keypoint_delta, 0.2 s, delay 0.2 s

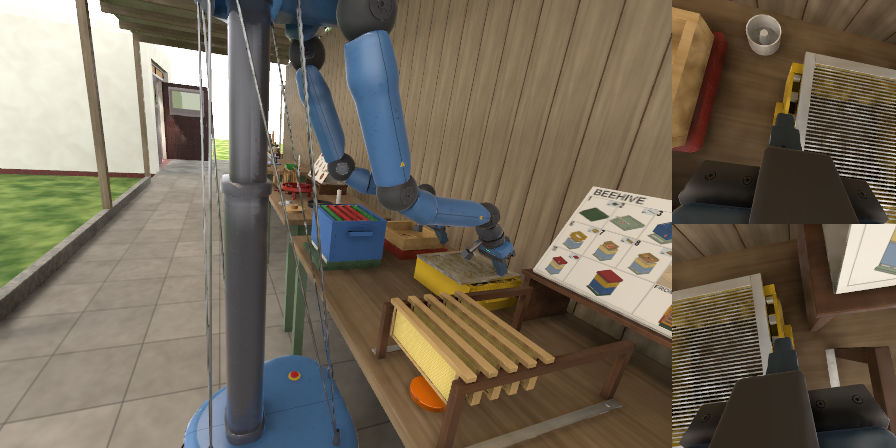R 560 378 900, 53 82 21, 37 0 -93, 0. L 460 376 1156, 54 82 21, 37 0 -93, 0. Base. Camera 1227, 3 29 96, 100 -9 0

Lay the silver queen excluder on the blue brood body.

R500531500 L500530500499501500499501500 B500500500
